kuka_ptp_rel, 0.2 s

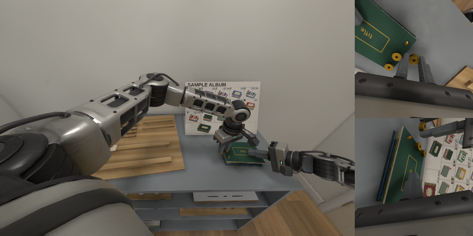R joints 88 17 -134 60 24 38 154, 568 -6 64, 15 85 -50, 8 50 86, 0. L joints 88 23 -104 80 90 -75 118, 497 97 69, 0 0 -100, -87 49 0, 21. Torso joints 464. Base. Camera 108 53 501, 63 49 -60, 62 -79 0

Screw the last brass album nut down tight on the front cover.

R: PTP_REL {A1 0.07, A2 0.06, A3 0.00, A4 0.10, A5 0.00, A6 -0.01, A7 0.00}
L: PTP_REL {A1 -0.52, A2 -1.70, A3 0.68, A4 -1.71, A5 -0.09, A6 -0.73, A7 12.69}
L: GRIP(15.1)
